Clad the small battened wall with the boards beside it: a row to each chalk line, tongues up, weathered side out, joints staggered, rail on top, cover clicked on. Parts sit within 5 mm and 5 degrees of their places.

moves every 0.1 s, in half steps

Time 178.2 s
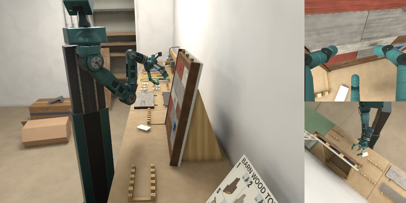C520 R514589599566571474444522420077t500453653i541524652m460523653e457618590

R500460500e500460500
R499460498e500460500
R499460498e500460500
R500460500e500460500
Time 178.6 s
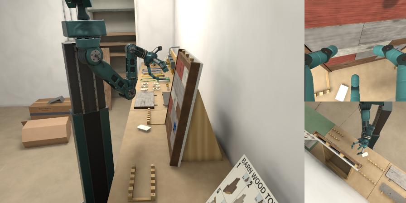C520 R514580598566571474444522420077t500453653i541524652m460523653e457609591

R500462500e498462499
R500462500e497462497
R500468500e492468492
R500482500e492480492
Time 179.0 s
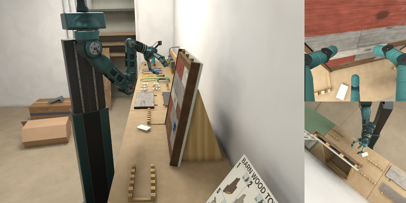C520 R514572598566571474444523420077t500453653i541524652m460523653e456600590

hold
hold
R500498500
hold
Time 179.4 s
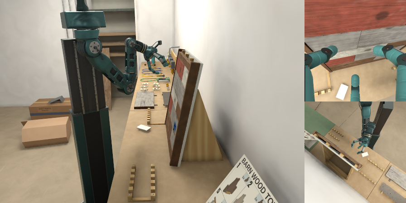C520 R514572598566571474444522420077t500453653i541524652m460523653e456600589

hold
R493520504495492504500
R488540509491482506500
R485556512488474508500
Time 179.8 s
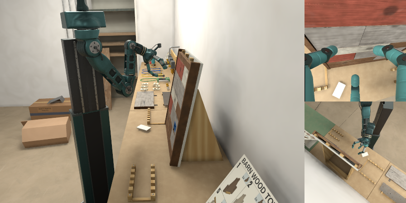C520 R512578600566572477451517414077t500453653i541524652m460523653e454602587

R481564515486470510500
R479568516484468511500
R479570516484468511500
R479570516485468512500
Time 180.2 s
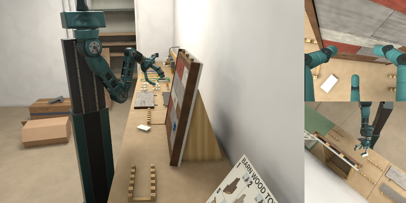C520 R508593604565574483472503404077t500453653i541524652m460523653e446610578

R479570514487468512500
R479570514487468512500
R479570514487468512500
R477570515487468514500
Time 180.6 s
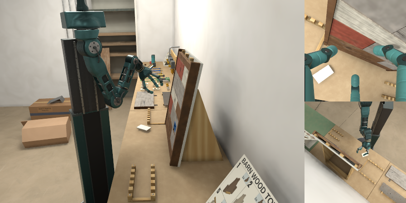C520 R503609607561579490496491400077t500453653i541524652m460523653e438615570

R476570513488470516500
R476570513488470516500
R476570513490468515500
R476570513490468517500
